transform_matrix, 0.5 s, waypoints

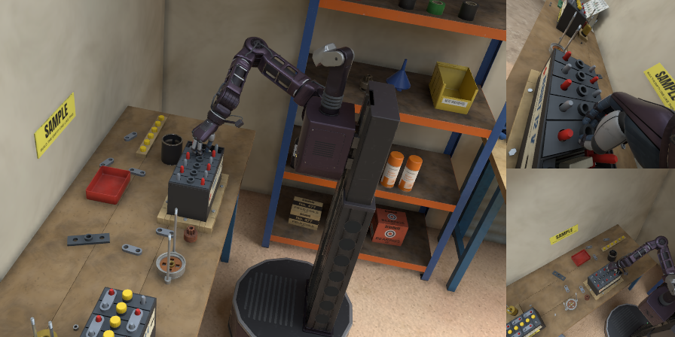R 440 32 959, 3 -10 -99, 63 77 -5, 15, tips 12 24 105, 20 49 105, 5 54 105, -9 36 47, -18 35 43. Base. Camera 195 1495 2011, 4 -80 -59, -98 -14 13
matrix: -0.772 0.635 0.033 0.440 0.630 0.771 -0.096 0.032 -0.086 -0.053 -0.995 0.959; gripper: 0.015; thumb: 0.012 0.024 0.105; index: 0.020 0.049 0.105; middle: 0.005 0.054 0.105; ring: -0.009 0.036 0.047; little: -0.018 0.035 0.043
base: 0.000 0.000 0.000

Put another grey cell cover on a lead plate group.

matrix: -0.772 0.634 0.033 0.439 0.635 0.773 -0.002 0.030 -0.027 0.020 -0.999 0.956; gripper: 0.000; thumb: 0.013 0.034 0.102; index: 0.019 0.048 0.105; middle: 0.005 0.048 0.103
